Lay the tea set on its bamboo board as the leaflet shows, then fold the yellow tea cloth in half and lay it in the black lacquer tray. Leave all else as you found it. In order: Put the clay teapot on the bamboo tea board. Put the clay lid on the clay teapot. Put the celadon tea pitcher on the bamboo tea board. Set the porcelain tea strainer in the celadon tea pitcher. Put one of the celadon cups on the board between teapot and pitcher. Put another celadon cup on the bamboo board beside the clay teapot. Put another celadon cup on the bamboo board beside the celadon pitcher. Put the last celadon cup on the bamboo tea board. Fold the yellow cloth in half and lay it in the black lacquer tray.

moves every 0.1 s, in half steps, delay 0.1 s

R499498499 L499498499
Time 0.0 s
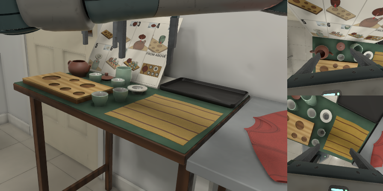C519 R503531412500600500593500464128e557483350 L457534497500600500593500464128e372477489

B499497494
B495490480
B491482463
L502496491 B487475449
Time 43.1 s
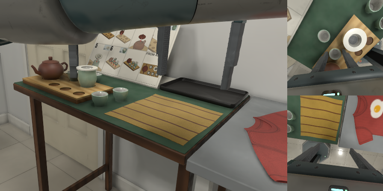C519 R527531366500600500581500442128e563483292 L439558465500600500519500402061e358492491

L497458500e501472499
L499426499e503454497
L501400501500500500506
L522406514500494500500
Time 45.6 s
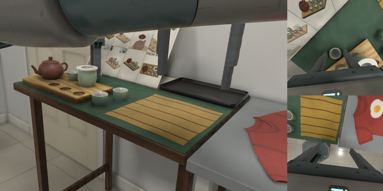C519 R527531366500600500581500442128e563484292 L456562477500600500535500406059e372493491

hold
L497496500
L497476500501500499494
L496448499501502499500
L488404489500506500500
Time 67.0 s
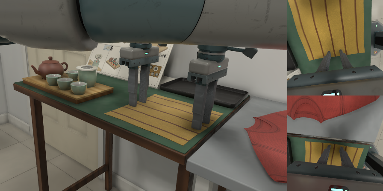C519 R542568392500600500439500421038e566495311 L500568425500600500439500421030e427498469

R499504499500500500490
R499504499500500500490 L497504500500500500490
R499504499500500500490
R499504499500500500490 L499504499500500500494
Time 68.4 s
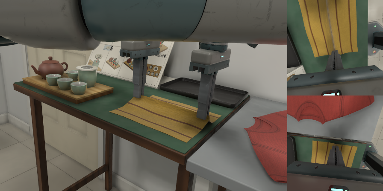C519 R543560392500600500439500421003e566493310 L500560425500600500439500421003e427494469

R500370503e496444510 L497370503
R510378519505500494500 L508378518505500497500
R525390538512500489500 L522390538514500491500e497424489
R541422566522500482500 L539422564523500483500e495436490
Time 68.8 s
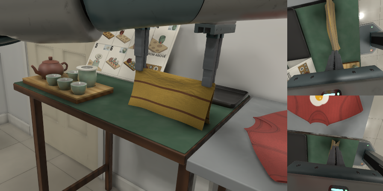C519 R544538394501600502439503421003e565484311 L501538427501600501439502421003e427482468

R556454587528498477500 L554454586531498477500
R565478601534498474500 L564480600534498474500
R570488608537498471500 L568490607537498471500
R571492609539500471500 L569492609538498472500
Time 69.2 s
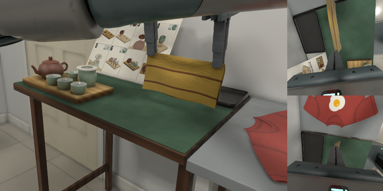C519 R553530408514597518441523423003e565480315 L510531441514597518441523422003e426473467

R570494611539498471500e501518523 L567492608539498471500
R571492609539498471500e501520523 L567492608539498471500
R570494608538498470500e501524525 L567494608539500471500
R568496604535498472500e500524530 L565496604534500474500
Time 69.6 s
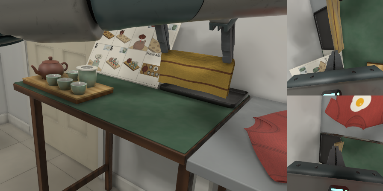C519 R566529427529588539447548430003e565483318 L522529459529588539448548430003e425473467

R564498600531498477500 L562498598530500478500
R559502590523500483500 L557502589523500483500e514518494
R554504580516500488500 L553504582516500488500
R551508575 L550508576
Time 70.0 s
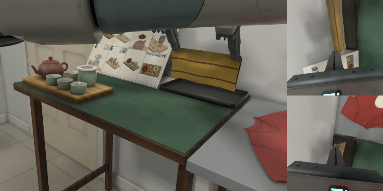C519 R577529443538576552454565439003e565486324 L534530475538576552455565439003e426475467

R551510572 L548510572
R549510571503500497500 L548512572503500497500
R548512567503500497500 L546512568
R540508554 L537510557503500497500
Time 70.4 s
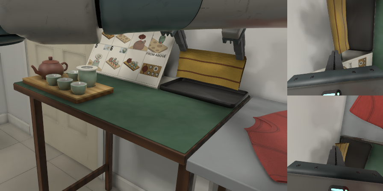C519 R586531456540574554456567440003e564488333 L543531488540574554456567440003e430479465

R531506541 L528506541
R517502526 L516502525
R508500512 L506502514
hold
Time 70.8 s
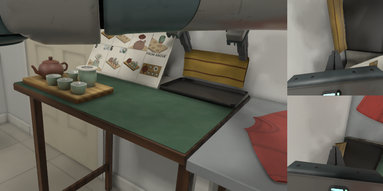C519 R591533463540574555456568441003e563490341 L548532495540574554456568441003e434482461

hold
L497498500
hold
hold
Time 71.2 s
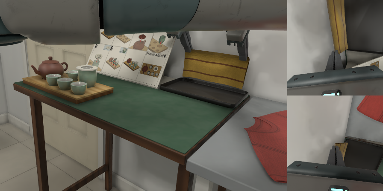C519 R592533463540573555456568441003e562490341 L548533495541573554457568441003e435482461

hold
hold
hold
hold
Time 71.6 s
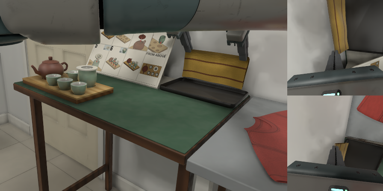C519 R592533463540573555457568441003e562490341 L548533495541573554457568441003e435482461

hold
hold
hold
R496514499 L494516497
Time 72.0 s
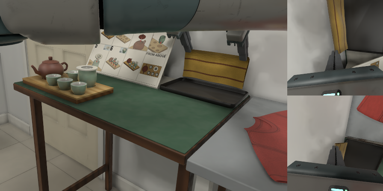C519 R592533463540573555456568441003e562490341 L548533495541573554457568441003e435482461

R494532497 L494534495e504516498
R489550488 L488550487
R483556480 L482554478
R475554467499500501500 L473554468499500501500
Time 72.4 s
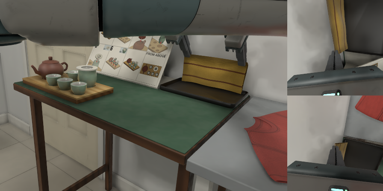C519 R591539462540573555456568441003e563492340 L547539494541573554457568441003e435484462

R468552461 L468552461
R465548455e507516471 L464550457497500503500
R463550454496500502500e505518470 L463548454
R466546454e505516470 L463548454497500503500
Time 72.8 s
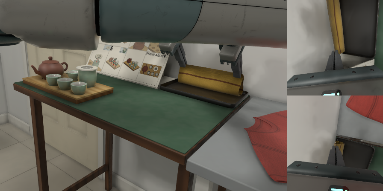C519 R586548456540574554456567441003e564496335 L542548488540574554456567440003e432488465

R465548455 L465548455
R465550452497500503500 L465550455497500503500
R465548455 L465548455497500503500
R466544457497500503500 L465544455
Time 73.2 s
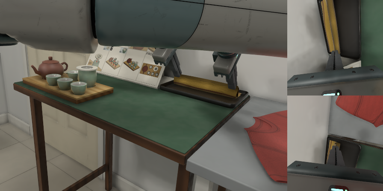C519 R580557448539575553455566440003e565499329 L537557480539575553455566440003e429492467

R468540458 L468542458496498502500
R472530465497500500500 L471532466
R479520473 L479520476
R486510485 L486510485
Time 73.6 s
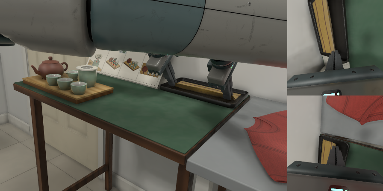C519 R576563441538576552455565439003e565503323 L532563473538576552455565438003e428495468

hold
hold
hold
hold
R499496499500500500510 L496496499500500500510
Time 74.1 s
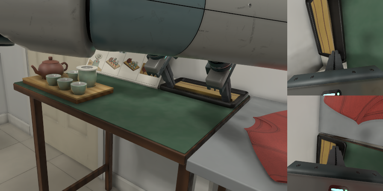C519 R574565440538576552455564439003e565503322 L531565472538577552455564438003e428496469

hold
hold
hold
R494492495 L494492495
R488480487e499500501 L489480485e500484500
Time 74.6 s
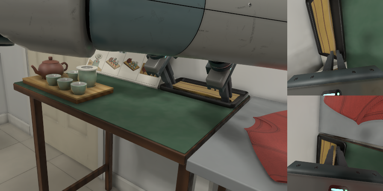C519 R575564440538577552454564439013e565503322 L531564472538577552455564438013e428496469

R482466478e502484486 L483468477
R476456470499500501500 L478456470499500501500
R472446465491500508500 L472446465491500508500
R467434459478500515500 L467432459478500515500
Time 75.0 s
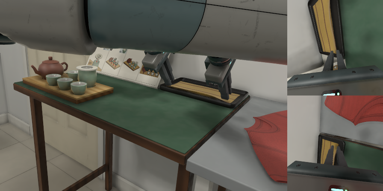C519 R571558435537578551454563438013e566500319 L528558468537578551454563437013e427491469

R463416451466500523540 L460416451466500523540
R454400440456500531540 L454400443456500531540
R451394438454500534540 L452396436454500534527
R450398442455498532515 L457402437455502532500
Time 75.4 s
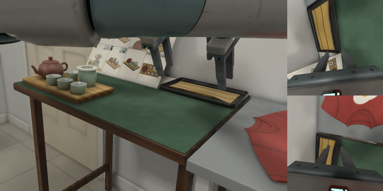C519 R566545428527590535446544428054e566492320 L522545460526590535447544427061e426484469

R458418451463498526500 L465420450463502526500
R468442466474498520500 L475444465474500517500e510474485
R482464478484500512500e494476522 L482466478485500511500
Re496486513 L489482488
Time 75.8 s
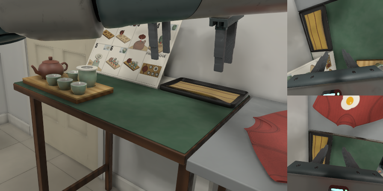C519 R560533420512598517442521421060e565482326 L516533452512598516442520421060e427477467

R494490495 L494490495497500503500
R497496497497500500500
hold
hold
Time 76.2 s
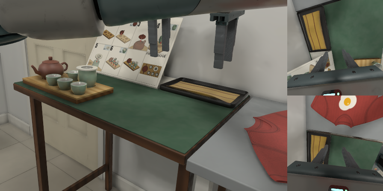C519 R559531419510598514442518421060e564480327 L516531451510598514442517421060e428475466

hold
hold
hold
hold
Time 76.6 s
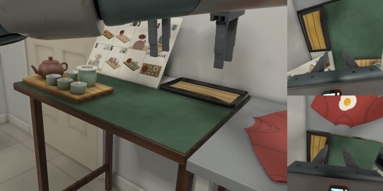C519 R559531419510598514442517421060e564480327 L516531451510598514442517421060e428475466

hold
hold
hold
hold
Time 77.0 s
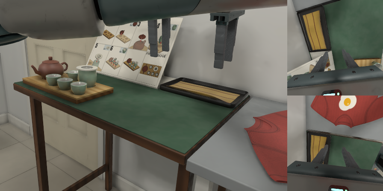C519 R559531419510598514442518421060e564480327 L516531451510598514442517421060e428475466

done
